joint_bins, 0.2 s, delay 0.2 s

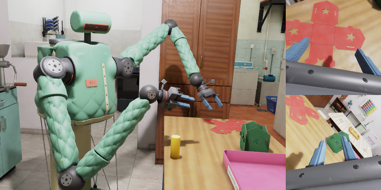R joints 34 11 -38 128 -144 63 -48, 655 159 215, 51 83 -22, 58 -15 80, 36. L joints 4 123 -36 132 19 -19 -86, 578 577 113, 72 -1 -70, -6 -100 -5, 110. Torso joints 576. Camera 1319 -889 496, -66 72 -20, 73 68 3

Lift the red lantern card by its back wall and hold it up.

135 121 116 116 120 120 118 83 127 125 124 125 129 127 131 255 128
